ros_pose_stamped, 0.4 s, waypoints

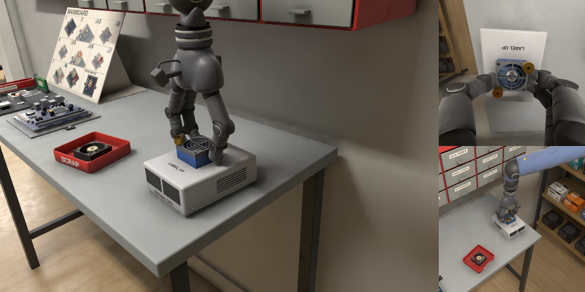R 653 -564 849, 1 1 -100, 48 88 1, 55, tips 0 -40 177, 15 37 178, -15 37 178. Base. Camera 96 -845 1140, 83 36 -43, 38 -92 -5
pose: {position: {x: 0.6533, y: -0.5641, z: 0.8486}, orientation: {x: 0.247, y: 0.969, z: 0.005, w: 0.002}}
gripper: {position: 0.0547}
thumb: {thumb_x: 0.0000, thumb_y: -0.0398, thumb_z: 0.1766}
index: {index_x: 0.0152, index_y: 0.0374, index_z: 0.1783}
middle: {middle_x: -0.0152, middle_y: 0.0375, middle_z: 0.1784}
base: {forward: 0.0000, left: 0.0000, turn_left: 0.000}

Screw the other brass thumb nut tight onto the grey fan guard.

pose: {position: {x: 0.6518, y: -0.5643, z: 0.8490}, orientation: {x: 0.246, y: 0.969, z: 0.002, w: 0.004}}
gripper: {position: 0.0584}
thumb: {thumb_x: 0.0000, thumb_y: -0.0428, thumb_z: 0.1773}
index: {index_x: 0.0152, index_y: 0.0399, index_z: 0.1786}
middle: {middle_x: -0.0152, middle_y: 0.0399, middle_z: 0.1787}
base: {forward: 0.0001, left: 0.0002, turn_left: 0.000}
